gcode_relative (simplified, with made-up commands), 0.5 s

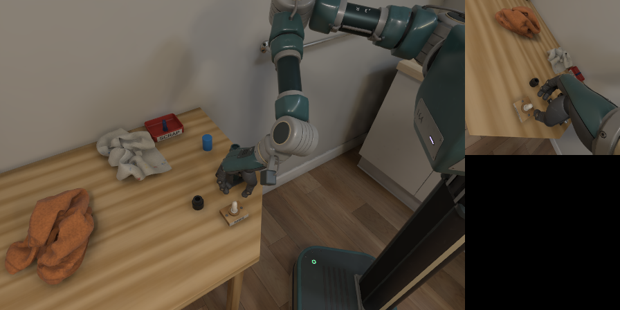R 472 75 897, 0 3 -100, 97 -23 0, 30, tips 15 24 124, 24 69 125, 7 69 125, -10 40 66, -21 39 59. Base. Camera 435 525 1469, 8 -70 -71, -99 -15 4

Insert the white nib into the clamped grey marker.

G91 G1 X-3.1 Y3.7 Z-10.3 A-1.3 B0.4 C2.9 S29.8
